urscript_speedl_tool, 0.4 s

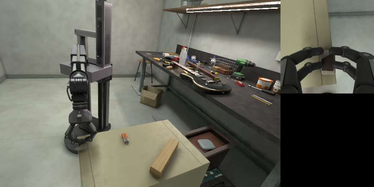R -198 490 489, 14 90 -41, -94 0 -33, 9, tips 18 -14 128, 18 11 127, -18 19 131, -18 -19 130. Camera 520, 5 42 91, 99 -11 0

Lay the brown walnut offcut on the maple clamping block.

speedl(in_tool([0.014, 0.000, -0.029, 0.00, 0.00, 0.00]), a=5)
rq_move(231)
set_thumb([0.000, -0.003, 0.002])
set_index([0.000, 0.004, 0.004])
set_middle([0.000, 0.004, 0.003])
set_ring([0.000, -0.005, 0.003])
